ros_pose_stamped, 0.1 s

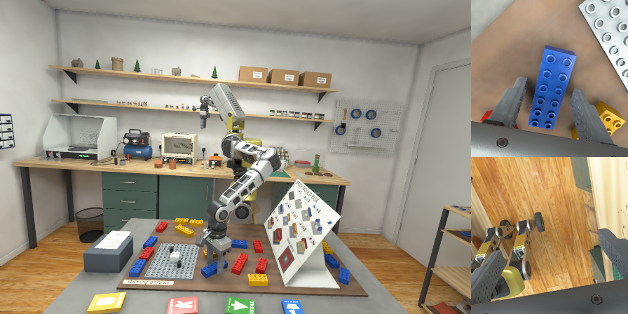R 297 -358 1283, 0 0 -100, 0 -100 0, 110. L 71 636 850, 0 0 -100, 68 -73 0, 52. Base. Camera 23 1321 1379, 0 -98 -18, -100 -2 7
right_pose: {position: {x: 0.2971, y: -0.3580, z: 1.2827}, orientation: {x: 1.000, y: 0.000, z: 0.000, w: 0.000}}
right_gripper: {position: 0.1100}
left_pose: {position: {x: 0.0709, y: 0.6355, z: 0.8497}, orientation: {x: 0.931, y: 0.365, z: -0.001, w: 0.002}}
left_gripper: {position: 0.0523}
base: {forward: 0.0000, left: 0.0000, turn_left: 0.000}

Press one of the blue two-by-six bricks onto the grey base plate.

right_pose: {position: {x: 0.2970, y: -0.3580, z: 1.2828}, orientation: {x: 1.000, y: 0.000, z: 0.000, w: 0.000}}
left_pose: {position: {x: 0.0706, y: 0.6358, z: 0.8482}, orientation: {x: 0.931, y: 0.365, z: 0.000, w: 0.001}}
